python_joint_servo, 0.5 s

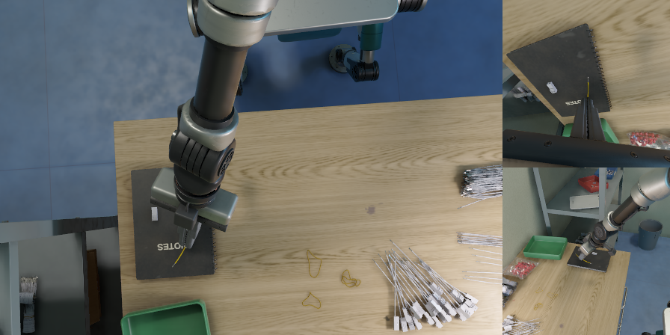R joints 22 69 -4 75 15 5 -9, 678 -307 37, 46 -24 -85, 47 88 1, 1. Torso joints 203. Camera 637 -187 918, -8 1 -100, 12 99 0
arm.servo_j([0.382, 1.200, -0.072, 1.312, 0.257, 0.085, -0.149])
arm.gripper.move(0.001)
torso.move(0.203)

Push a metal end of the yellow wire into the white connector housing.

arm.servo_j([-0.156, 1.412, -0.828, 1.254, 0.647, 0.464, 0.758])
arm.gripper.move(0.005)
